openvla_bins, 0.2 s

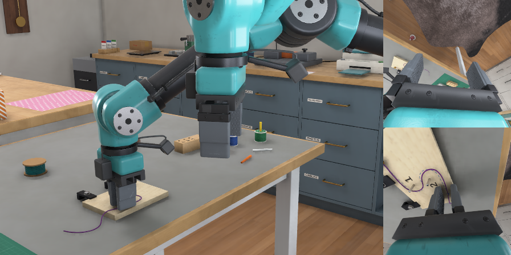R -137 144 945, 3 96 27, 62 19 -76, 18. L 43 14 672, 2 96 27, -24 27 -93, 94. Camera 416, -2 -96 -27

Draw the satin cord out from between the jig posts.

128 133 129 128 128 128 48 128 128 128 128 128 128 255
